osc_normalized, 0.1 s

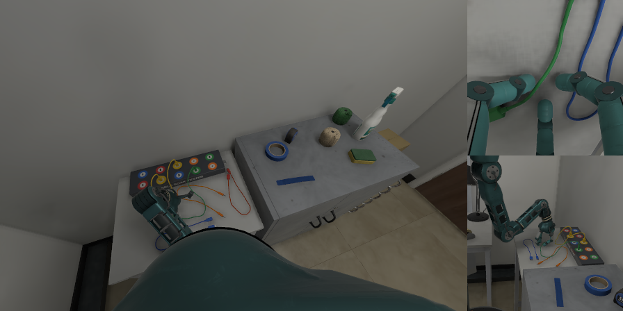R 370 181 20, -21 7 -97, -92 33 22, 27, tips 0 -22 152, 19 11 152, -19 11 152. Base. Camera 103 -18 735, 59 -14 -79, -23 -97 0

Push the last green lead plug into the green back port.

[-0.051, 0.060, 0.000, 0.000, 0.000, 0.000, 0.62, 0.000, 0.000, 0.000, 0.000, 0.000, 0.000, 0.000, 0.000, 0.000, 0.000, 0.000, 0.000]
